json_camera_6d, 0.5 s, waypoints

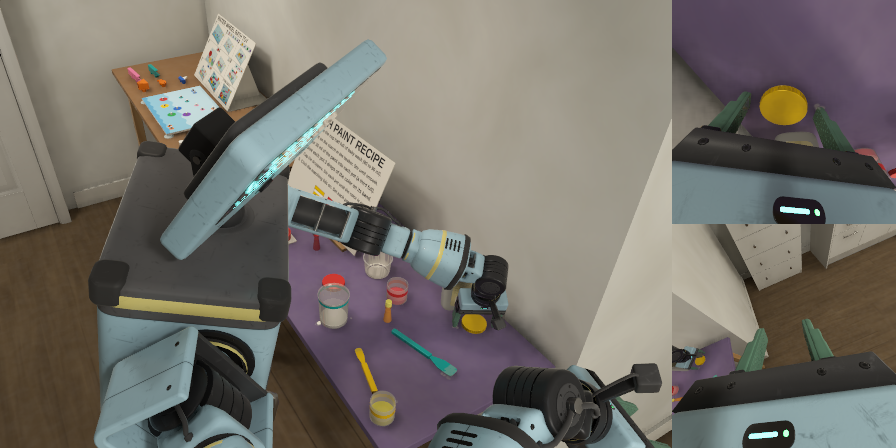R 375 252 725, 79 33 52, 27 57 -77, 50. L 353 249 1508, -1 64 77, -100 -1 0, 88. Base. Camera 1127, 0 -79 -61
{"right": {"position": [0.375, 0.252, 0.725], "rotation": [0.552, -0.751, -0.363, 0.274, 0.575, -0.771], "gripper": 0.050}, "left": {"position": [0.353, 0.249, 1.508], "rotation": [-0.011, 0.772, -0.636, -1.000, -0.014, 0.000], "gripper": 0.088}, "base": [0.000, 0.000, 0.000]}

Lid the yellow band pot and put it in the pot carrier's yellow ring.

{"right": {"position": [0.375, 0.252, 0.725], "rotation": [0.555, -0.754, -0.352, 0.272, 0.564, -0.780], "gripper": 0.050}, "left": {"position": [0.353, 0.249, 1.508], "rotation": [-0.011, 0.772, -0.636, -1.000, -0.013, 0.001], "gripper": 0.045}, "base": [0.000, 0.000, 0.000]}
